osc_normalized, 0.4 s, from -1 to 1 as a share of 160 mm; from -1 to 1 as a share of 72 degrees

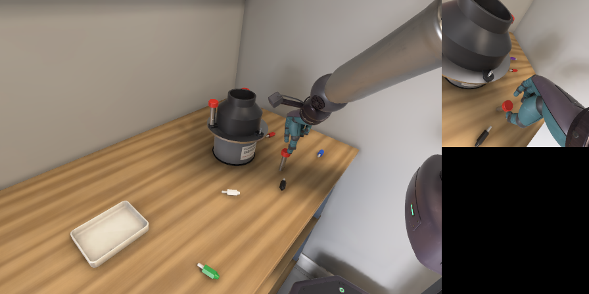R 442 -55 99, 0 0 -100, 52 -86 0, 24, tips 15 20 124, 15 74 125, 6 44 74, -10 41 66, -21 39 60. Base. Camera 307 546 483, 42 -70 -58, -82 -56 8

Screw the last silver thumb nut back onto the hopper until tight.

[-0.001, 0.012, -0.144, 0.000, 0.000, 0.000, 0.49, 0.000, 0.000, 0.000, 0.000, 0.000, 0.000, 0.000, 0.000, 0.000, 0.000, 0.000, 0.000, 0.000, 0.000, 0.000, 0.000, 0.000, 0.000]
